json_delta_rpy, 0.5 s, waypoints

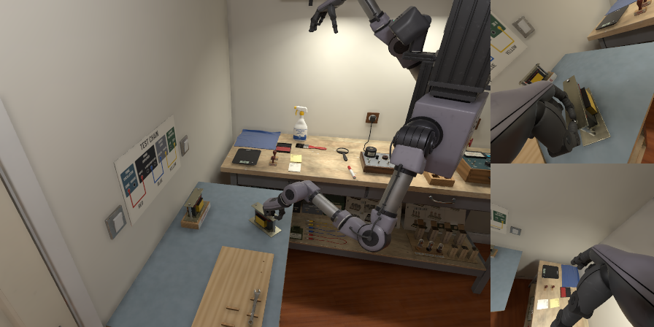R 555 -37 1727, 0 0 -100, 100 0 0, 96, tips 15 -12 123, 26 105 124, 5 106 125, -16 106 122, -40 102 103. L 464 402 989, 0 1 -100, -100 -5 0, 0, tips 16 -35 109, 21 -54 110, 5 -45 63, -12 -43 56, -28 -40 51. Base. Camera -133 1225 1857, 59 -63 -50, -74 -67 -2

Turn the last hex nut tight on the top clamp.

{"left": {"position": {"x": 0.1, "y": -0.2, "z": -0.1}, "rotation": {"roll": 0.0, "pitch": 0.0, "yaw": -0.3}, "grip": 0.02, "thumb": {"thumb_x": 0.0, "thumb_y": 2.7, "thumb_z": 0.0}, "index": {"index_x": 0.0, "index_y": -3.2, "index_z": 0.1}, "middle": {"middle_x": 0.0, "middle_y": 0.5, "middle_z": 1.0}, "ring": {"ring_x": 0.0, "ring_y": 0.0, "ring_z": 1.0}, "little": {"little_x": 0.2, "little_y": -0.1, "little_z": 0.8}}, "base": {"forward": -0.1, "left": 0.2, "turn_left": 0.0}}
